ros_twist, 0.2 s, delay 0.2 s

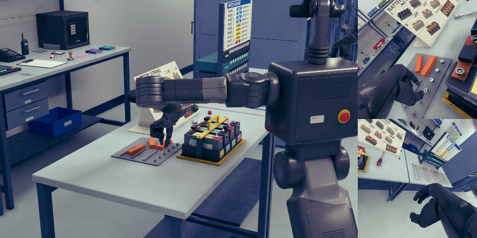R 368 -369 353, 1 0 -100, 99 17 1, 32, tips 15 24 124, 24 71 126, 6 70 125, -10 40 66, -22 39 60. L 426 400 59, 6 1 -100, -96 -27 -7, 6, tips 15 -31 124, 16 -62 126, 6 -44 74, -10 -40 66, -22 -39 59. Base. Camera -1399 940 792, 90 -30 -31, -31 -95 0

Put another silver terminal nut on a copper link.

right_twist: {linear: {x: 0.000, y: 0.000, z: 0.000}, angular: {x: 0.00, y: 0.00, z: 0.00}}
right_gripper: {position: 0.032}
right_thumb: {thumb_x: 0.000, thumb_y: 0.000, thumb_z: 0.000}
right_index: {index_x: 0.000, index_y: 0.000, index_z: 0.000}
right_middle: {middle_x: 0.000, middle_y: 0.000, middle_z: 0.000}
right_ring: {ring_x: 0.000, ring_y: 0.000, ring_z: 0.000}
right_little: {little_x: 0.000, little_y: 0.000, little_z: 0.000}
left_twist: {linear: {x: 0.007, y: -0.005, z: -0.061}, angular: {x: 0.04, y: -0.02, z: 0.00}}
left_gripper: {position: 0.009}
left_thumb: {thumb_x: 0.000, thumb_y: 0.000, thumb_z: 0.000}
left_index: {index_x: 0.000, index_y: 0.000, index_z: 0.000}
left_middle: {middle_x: 0.000, middle_y: 0.000, middle_z: 0.000}
left_ring: {ring_x: 0.000, ring_y: 0.000, ring_z: 0.000}
left_little: {little_x: 0.000, little_y: 0.000, little_z: 0.000}
cmd_vel: {linear: {x: 0.000, y: 0.000}, angular: {z: 0.00}}
